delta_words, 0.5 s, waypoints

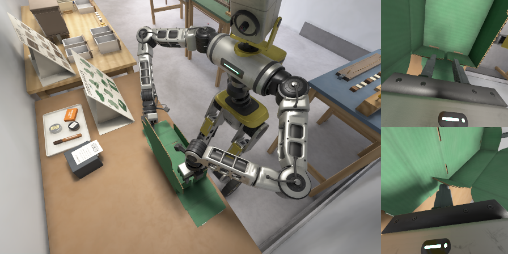R -165 763 529, 12 68 -72, 37 -71 -60, 0. L 27 724 306, -4 100 -1, 85 4 52, 40. Base. Camera 806, 2 79 62, 100 -3 0

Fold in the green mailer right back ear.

R right 56 down 1 near 37 tipnear 1 cw 3 tipleft 2 L down 14 near 2 tipright 1 open 3 B500500500
